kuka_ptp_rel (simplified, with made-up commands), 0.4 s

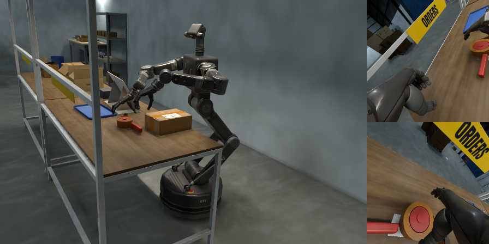R joints 79 1 -92 71 41 -77 83, 561 77 877, 1 0 -100, 100 -9 1, 96, tips 15 -28 114, 21 122 114, 4 122 115, -13 123 111, -28 116 93. L joints 72 79 -62 95 91 -57 -7, 502 434 1022, 8 -3 -100, -94 34 -8, 39, tips 15 -20 124, 21 -75 125, 4 -74 125, -12 -75 122, -27 -77 109. Torso joints 306. Base. Camera 833 2009 1491, -32 -89 -32, -94 33 5

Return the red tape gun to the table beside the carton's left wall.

R: PTP_REL {A1 4.69, A2 9.82, A3 2.68, A4 17.91, A5 3.66, A6 -8.45, A7 2.80}
